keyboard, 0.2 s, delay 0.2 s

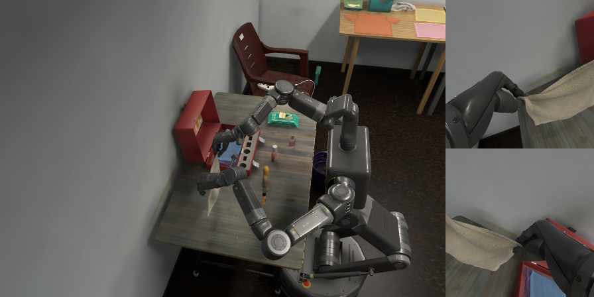R -72 1245 1210, -24 96 -11, -94 -21 27, 0, tips 17 41 125, 22 54 126, 4 47 125, -13 47 122, -27 49 110. L -122 1244 1010, -17 96 22, 96 21 -19, 0, tips 15 -40 125, 21 -51 126, 9 -51 126, -13 -47 122, -28 -49 109. Base. Camera 2257, -3 71 71, 100 4 0

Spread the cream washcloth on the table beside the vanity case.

-
